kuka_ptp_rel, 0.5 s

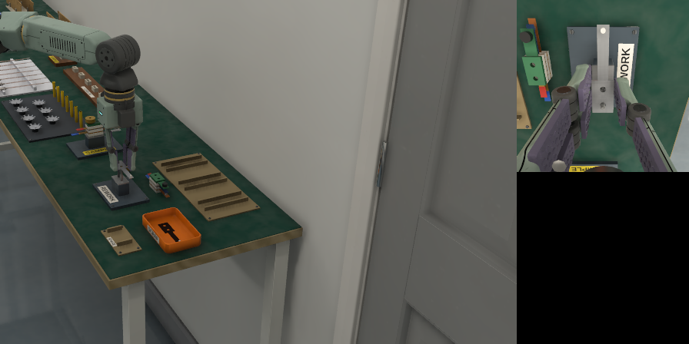R joints -49 111 79 113 67 91 -152, 644 -91 91, 0 0 -100, -100 8 0, 21. Torso joints 564. Camera -10 -1458 867, 53 71 -47, 82 -58 6

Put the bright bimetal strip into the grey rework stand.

PTP_REL {A1 0.02, A2 -0.12, A3 0.26, A4 0.07, A5 0.23, A6 -0.20, A7 0.01}
GRIP(13.3)
